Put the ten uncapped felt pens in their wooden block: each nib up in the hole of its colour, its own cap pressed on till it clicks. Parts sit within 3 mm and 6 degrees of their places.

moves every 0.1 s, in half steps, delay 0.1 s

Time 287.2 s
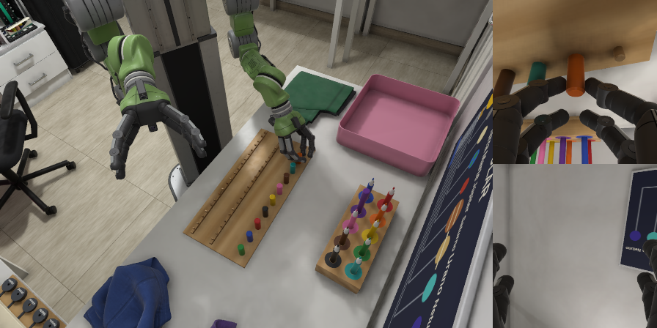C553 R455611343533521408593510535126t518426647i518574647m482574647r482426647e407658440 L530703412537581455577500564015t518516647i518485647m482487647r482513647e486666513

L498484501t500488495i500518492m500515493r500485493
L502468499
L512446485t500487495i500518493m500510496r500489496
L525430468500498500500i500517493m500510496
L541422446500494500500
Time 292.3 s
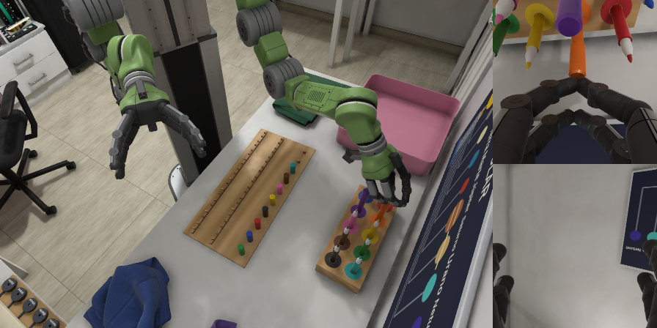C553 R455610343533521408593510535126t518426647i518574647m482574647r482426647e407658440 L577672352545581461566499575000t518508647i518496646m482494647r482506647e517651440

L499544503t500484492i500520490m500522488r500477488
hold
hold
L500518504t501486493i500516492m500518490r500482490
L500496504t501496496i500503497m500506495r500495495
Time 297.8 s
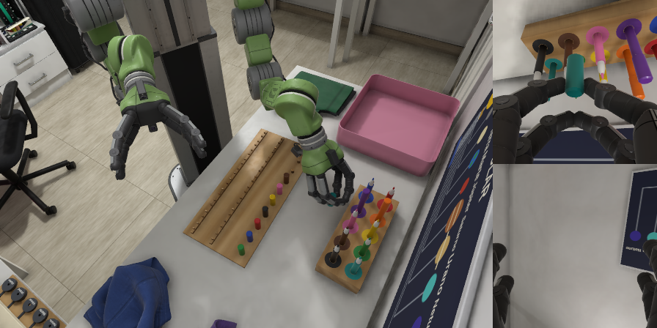C553 R455611343533521408593510535126t518426647i518574647m482574647r482426647e407658440 L543667349538581456577500564012t518513646i518486646m482494643r482505643e503655445

L538488388
L535498398497500499500
L532506411
L519514441
L511518469
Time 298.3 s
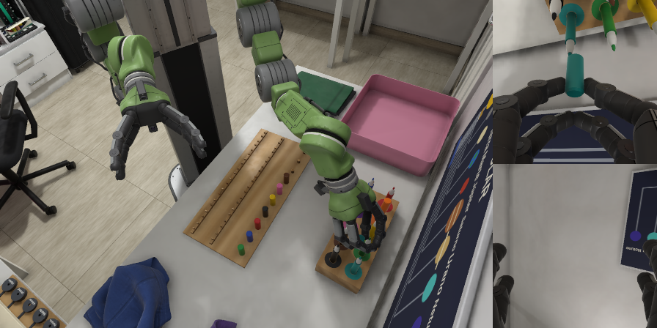C553 R455611342533521408593510535126t518426647i518574647m482574647r482426647e407658440 L553666320538581456576500564012t518513646i518486646m482494643r482505643e511635421

L504514491
hold
hold
hold
hold
hold
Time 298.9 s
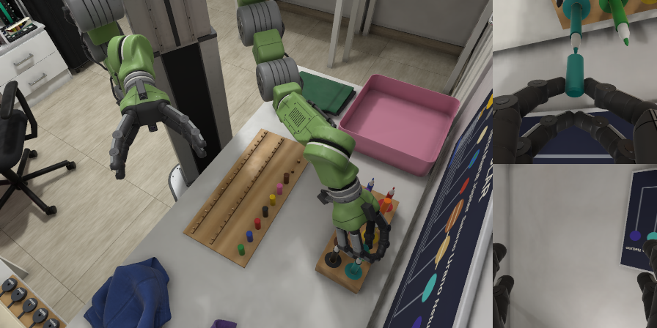C553 R455611343533521408593510535126t518426647i518574647m482574647r482426647e407658440 L554668319538581455577500564012t518513646i518486646m482494643r482505643e511634420

L499506503
L499512503498500501500
L499522503
L501528502t500490496i500514494m500508496r500491496
L499530503t500497499i500505499m500503499r500497499
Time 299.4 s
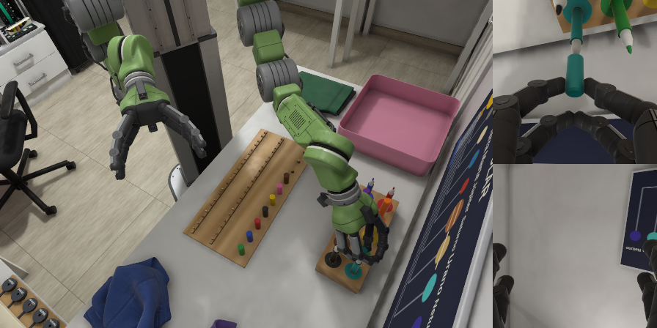C553 R455611343533521408593510535126t518426647i518574647m482574647r482426647e407658440 L554672319537581454577501564012t518513646i518486646m482494643r482505644e511636421

L499522503t500501500i500499500m500499500r500501500
L499516503t500501500i500499500m500499500r500501500
L499510503t500502500i500498500m500498500r500502500
Lt500502500i500498500m500498500r500502500
L499494503t500505500i500496500m500493501r500507501
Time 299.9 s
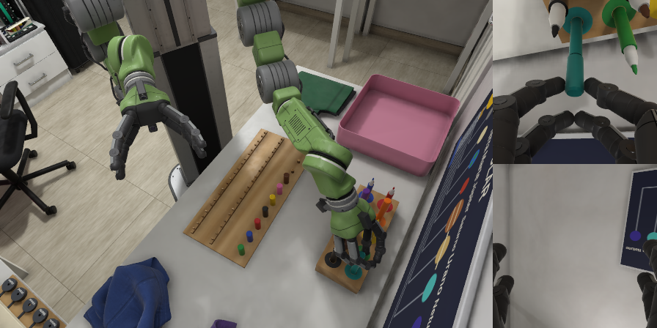C553 R455611342533521408593510535126t518426647i518574647m482574647r482426647e407658440 L554677319537581454577501564017t518516647i518483646m482492644r482508644e511637422

L499480503t500504500i500496500m500491502r500509502
L498470501t500497500i500503500m500498502r500502502
L498470501m500501502
L498476501m500502501r500497501
Lt500495500i500505500m500504500r500496500
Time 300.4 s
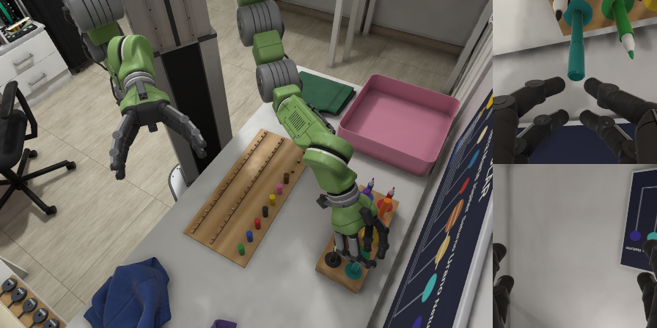C553 R455611342533521408593510535126t518426647i518574647m482574647r482426647e407658440 L554671319537581454577501564015t518515647i518484646m482487646r482512646e511636421

Lt500495500i500505500m500505500r500496500
Lt500495500r500495500
L501500502t500495500i500505500m500504500r500495500
L499502503t500495500i500505500m500505500r500495500
L499502503t500495500i500505500
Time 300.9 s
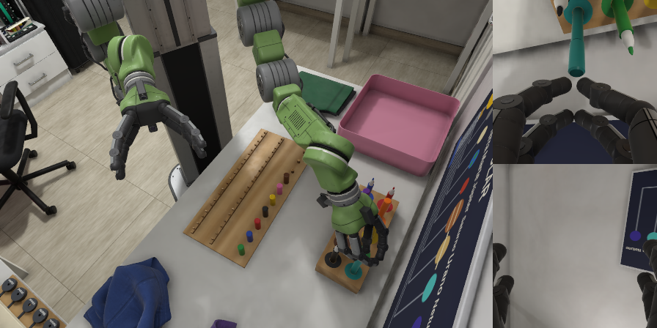C553 R455611342533521408593510535126t518426647i518574647m482574647r482426647e407658440 L554671319537581454577501564003t518508647i518490647m482492647r482507647e511635421

L499502503i500505500
L499504503t500498499i500503499m500504498r500496498
L499514503t500493497i500510496m500511495r500489495
L499524503t500494497i500509496
L499536506i500510496
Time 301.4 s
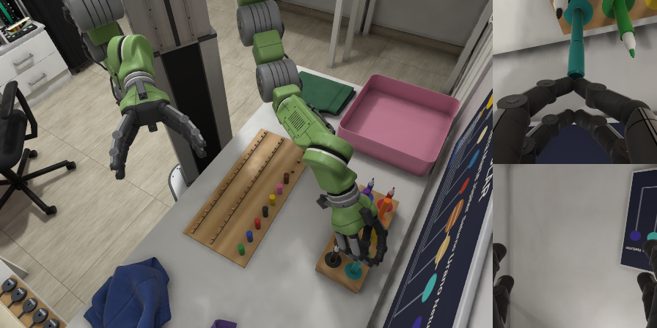C553 R455611343533521408593510535126t518426647i518574647m482574647r482426647e407658440 L554672318538580454577501564000t518504646i518492647m482494647r482506647e511636421

L499544506t501495498r500489496
L500546504
hold
L502542506
hold
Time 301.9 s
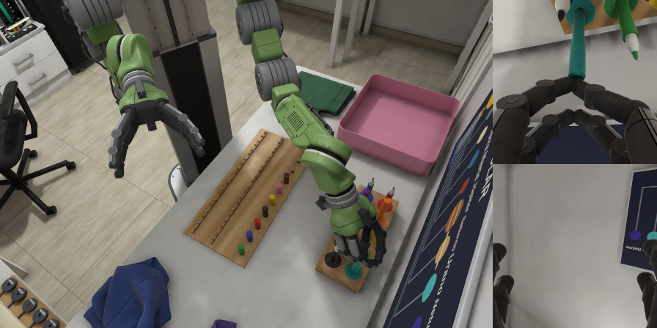C553 R454611343533521408593510535126t518426647i518574647m482574647r482426647e407658440 L554673318538579453577501564000t517504645i518492647m482494647r482505647e511636421

L500538507i500510496
L500518507t501501500i500505497m500504497r500496497
L500496507t501510501i500495499m500494499r500507499
L500486507t501516501i500489499m500487499r500514499
L496480512t501516501i500488500m500487500r500514500
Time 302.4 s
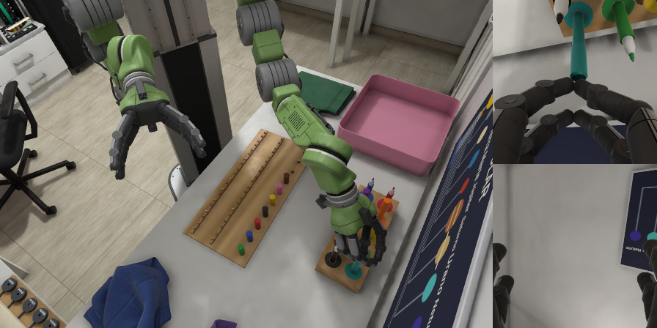C553 R455611342533521408593510535126t518426647i518574647m482574647r482426647e407658440 L554672319537581455577501564007t517512646i518489646m482490646r482510646e511636421

L481484538i500491501
L468498565t501503500
L457514589
L449524603r500501500
L445532611
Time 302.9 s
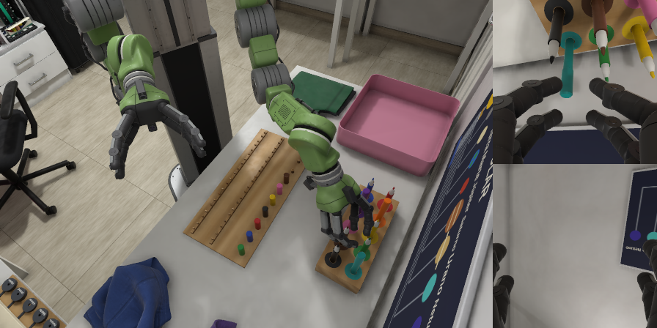C553 R455611343533521408593510535126t518426647i518574647m482574647r482426647e407658440 L545673336537580454577501564025t518521647i518480647m482480646r482520647e505650436

L444536613502498499500
L444538613
L443538612
L445540611
L445542611
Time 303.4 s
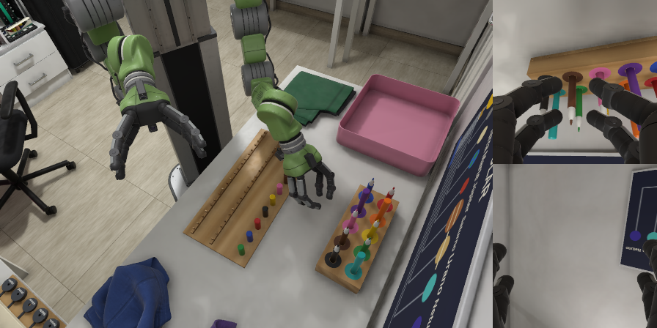C553 R455611343533521408593510535126t518426647i518574647m482574647r482426647e407658440 L532681363538580454576501564025t519521646i518480647m482480646r482520647e498663458

L446542610
L446544610
L452544604
L458542591
L470532564
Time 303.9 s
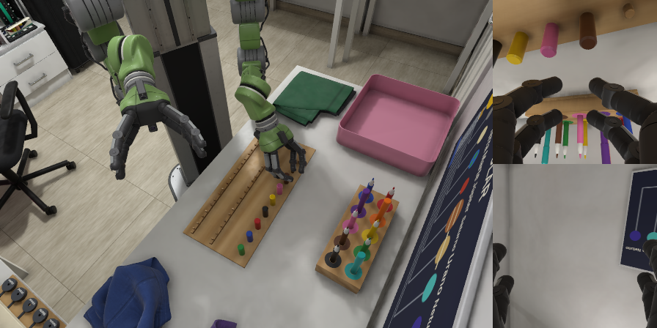C553 R455611343533521408593510535126t518426647i518574647m482574647r482426647e407658440 L517694392538580454576500565025t519521646i518480647m482480646r482520647e493669494

L482524540
L492512517
hold
L500500500
hold
